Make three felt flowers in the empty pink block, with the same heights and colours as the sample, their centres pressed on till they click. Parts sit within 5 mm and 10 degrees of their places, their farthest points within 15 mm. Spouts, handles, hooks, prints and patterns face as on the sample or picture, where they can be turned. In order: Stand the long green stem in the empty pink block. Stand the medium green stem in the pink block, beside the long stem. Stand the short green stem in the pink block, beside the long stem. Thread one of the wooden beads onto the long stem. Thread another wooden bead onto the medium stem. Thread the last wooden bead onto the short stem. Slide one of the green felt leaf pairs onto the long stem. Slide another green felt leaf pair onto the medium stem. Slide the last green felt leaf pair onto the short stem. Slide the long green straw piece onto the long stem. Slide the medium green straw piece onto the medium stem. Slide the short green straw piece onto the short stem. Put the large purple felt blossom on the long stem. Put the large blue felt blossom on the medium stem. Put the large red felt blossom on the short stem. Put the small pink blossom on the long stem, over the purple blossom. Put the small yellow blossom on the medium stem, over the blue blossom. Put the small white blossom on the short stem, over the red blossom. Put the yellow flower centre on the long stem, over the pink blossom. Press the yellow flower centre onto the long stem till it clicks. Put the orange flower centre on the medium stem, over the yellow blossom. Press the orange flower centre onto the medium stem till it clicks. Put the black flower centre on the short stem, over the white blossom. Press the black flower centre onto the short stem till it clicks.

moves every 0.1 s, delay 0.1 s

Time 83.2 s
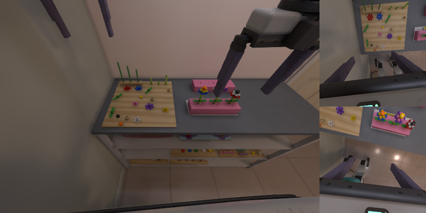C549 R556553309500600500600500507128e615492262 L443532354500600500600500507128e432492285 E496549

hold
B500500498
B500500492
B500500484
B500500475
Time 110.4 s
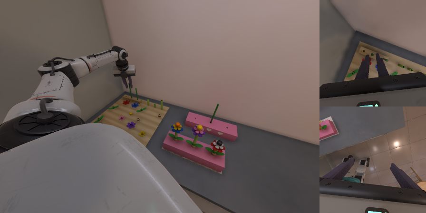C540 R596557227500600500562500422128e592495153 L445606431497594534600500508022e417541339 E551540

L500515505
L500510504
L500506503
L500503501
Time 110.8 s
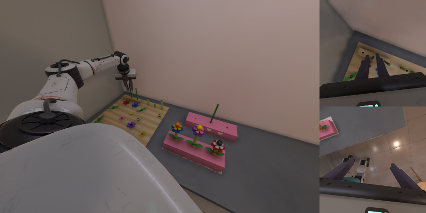C540 R596557227500600500562500422128e592495153 L445612434497594534600500508022e420543340 E551540

hold
hold
L499500500500500500478
hold
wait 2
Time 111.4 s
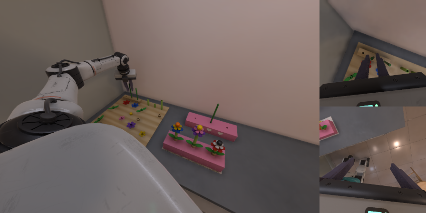C540 R596557227500600500562500422128e592495153 L445612434497594534600500508013e420544340 E551540

hold
hold
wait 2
L500492500
L500484500
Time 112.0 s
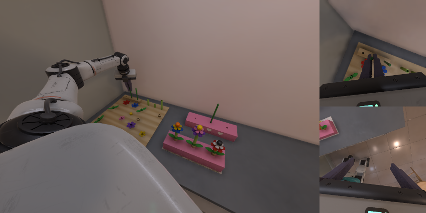C540 R596557227500600500562500422128e592495153 L445612434497594534600500508007e420544340 E551540

L500474500
L501466500
L503459498500501500500
L507455496500502500500
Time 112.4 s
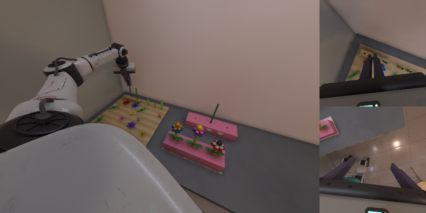C540 R596557227500600500562500422128e592495153 L445599434498594534600500508007e420542340 E551540

L517455491500503501500
L528457486500504501500
L536463482500505500500
L541469479500506500500
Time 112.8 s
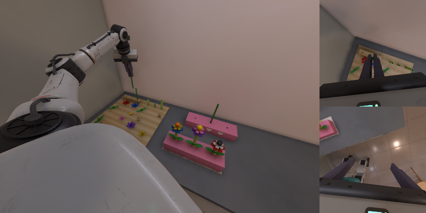C540 R596557227500600500562500422128e592495153 L454580429499594535600500503007e422540341 E551540

L543474477499506500500
L546477476499506500500
L547480476500507500500
Re500500500 L547481476500507500500e519495507
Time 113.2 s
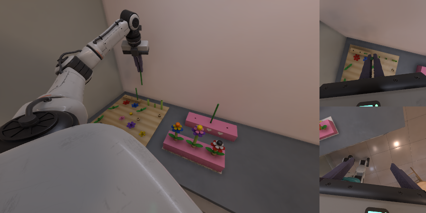C540 R596557227500600500562500422128e592495153 L473569419502594535600500494007e427540344 E551540

L547483476499507500500
L548484475499507499500
L549486475500508499500
L548487475500508500500
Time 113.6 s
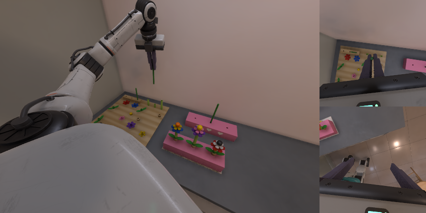C540 R596557227500600500562500422128e592495153 L494561408506594534599500483007e437538347 E551540

L548488475499508500500
L549489475499508500500e530490504
L550490474500508500500e527482502
L550491474500509499500e525482500
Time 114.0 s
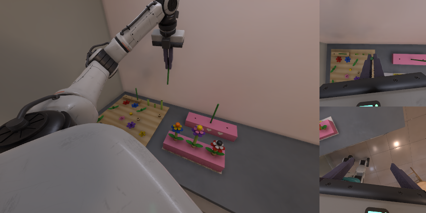C540 R596557227500600500562500422128e592495153 L515556397509594533596501471007e450536350 E551540

L550492474500509499500e528483499
L550494474500508500500e532486498
L550495474500508500500e534490496
L550497474500508499500e537493495
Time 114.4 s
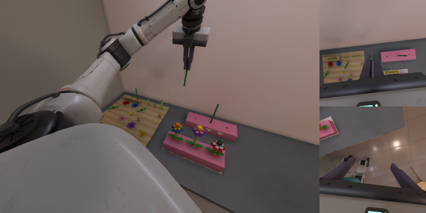C540 R596557227500600500563500422128e592495153 L537553385513594532591501459007e463528350 E551540

L550499474500508499500e537495493
L550501474500508500500e538495490
L550504475500508500500e538496488
L550506475500508499500
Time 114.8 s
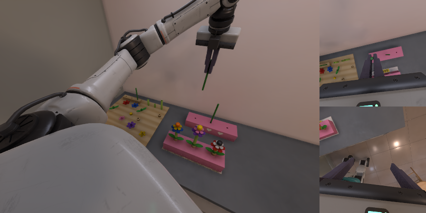C540 R596557227500600500562500422128e592495153 L559553374517594530586501449007e480525346 E551540

L549510475500508499500
L548515475500507499500
L546521476500507500500
L542528478501507500500
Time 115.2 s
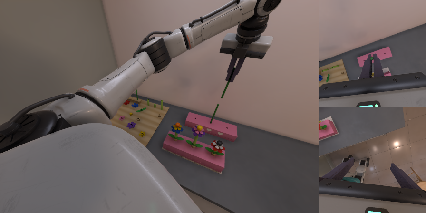C540 R596557227500600500562500422128e592495153 L580558363520594527580500439007e496525339 E551540

L536536482501506499500
L529543486500505499500
L520548490500505499500
L512550494500505499500
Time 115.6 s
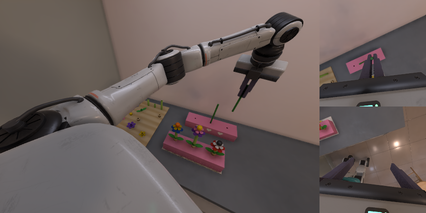C540 R596557227500600500562500422128e592495153 L595575356522594526574501433007e507532333 E551540

L506545497500504499500
L502537499500503500500
L500526499
L500516500500501500500
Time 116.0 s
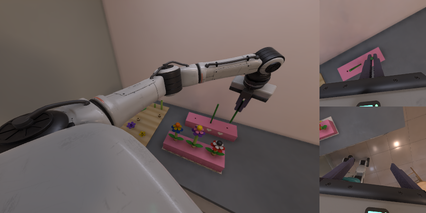C540 R596557227500600500562500422128e592495152 L597593354524594525570501429007e507543333 E551540

L500507500
hold
hold
hold
L500505500499500500500
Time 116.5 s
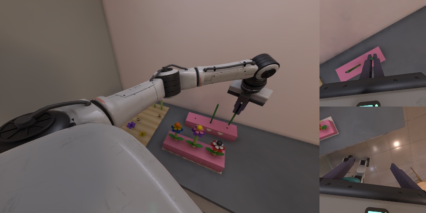C540 R596557227500600500562500422128e592495153 L597596354525594525570501428007e506545334 E551540

L500510499
L500513499
L500511500
L500510500
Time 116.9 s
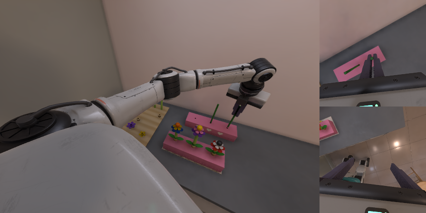C540 R596557227500600500562500422128e592495153 L597600354525594524570500428007e506547334 E551540

L500508500
L500511500
L500515500e497503501
L500520500e497505501
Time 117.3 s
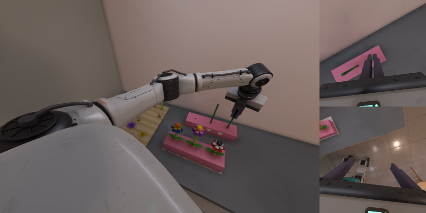C540 R596557227500600500562500422128e592495153 L597604354525594524570500428007e506549334 E551540

L500522500e500510499
L500519500e499509499
L500514500
hold
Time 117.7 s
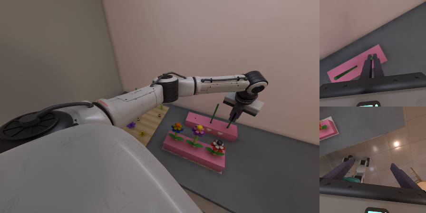C540 R596557227500600500562500422128e592495153 L597610354525594524570500428007e506551334 E551540

L500506500
L500506500499500500500
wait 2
L500503499
L500501499499500500515
hold
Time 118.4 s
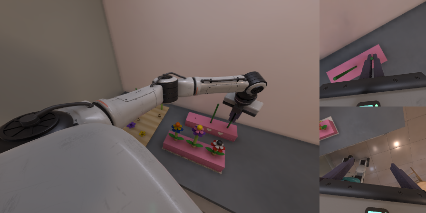C540 R596557227500600500562500422128e592495153 L597610354525594524570500428007e505551334 E551540

L500500499
hold
hold
hold
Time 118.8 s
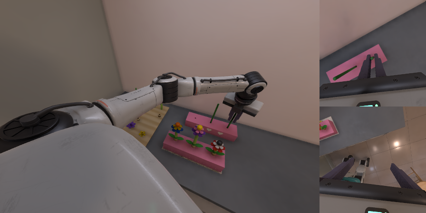C540 R596557227500600500562500422128e592495153 L597611354525594524570500428022e505551334 E551540

L500499500
L499494498
L497486496
L493477495
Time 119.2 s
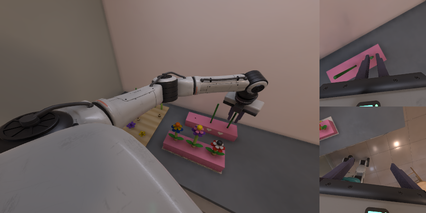C540 R596557227500600500562500422128e592495153 L597609353525594523570499428022e505551334 E551540

L491471493
L491469491
L489469492500500500508
L481471499500499501500
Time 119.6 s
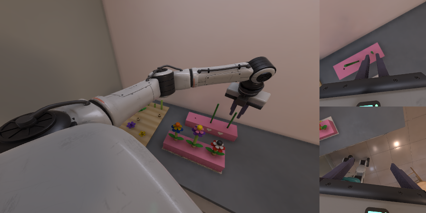C540 R596557227500600500562500422128e592495153 L593596350525594524570499428022e502547337 E551540

L472473508500497501500
L463478515500496500500
L457484521500495500500e464494518
L454489525499495501500e459494517
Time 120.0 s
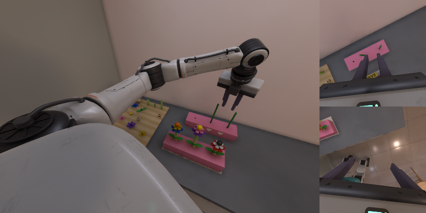C540 R596557227500600500562500422128e592495153 L580585354524594525573500432030e493543342 E551540

L453492526499495501500
L453495526500494501500
L453497526500493500500
L453499526500493500500
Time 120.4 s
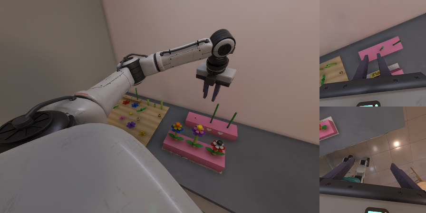C540 R596557227500600500562500422128e592495153 L559582365522594527578500438030e475542349 E551540

L453500526500493501500
L453502526499493501500
L453503526499493501500
L453503526500493501500e461497497
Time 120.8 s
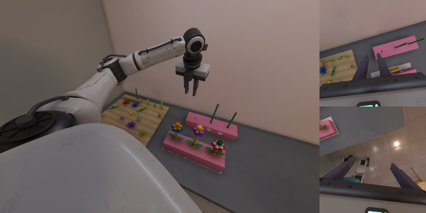C540 R596557227500600500562500422128e592495153 L538582377519594529585499447030e457543350 E551540

L453503526500492500500
L453504526500492500500
L453506526500492501500
L453506526500492501500
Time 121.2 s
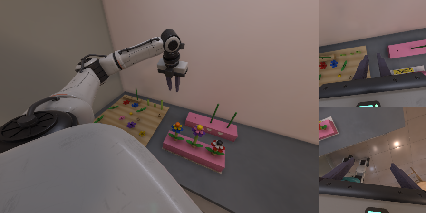C540 R596557227500600500562500422128e592495153 L518584388515594530590499457030e440542348 E551540

L453506525500493500500
L453507525500493500500
L453508525500493500500
L454508525500493501500
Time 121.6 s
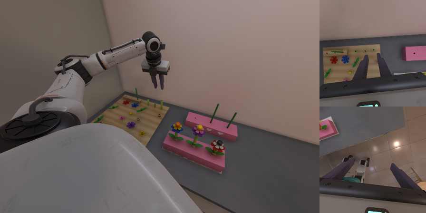C540 R596557227500600500562500422128e592495153 L497587399512594532594499467030e427541344 E551540

L454509525500494501500
L454510525500494500500
L453511525500494500500
L455512524501495500500
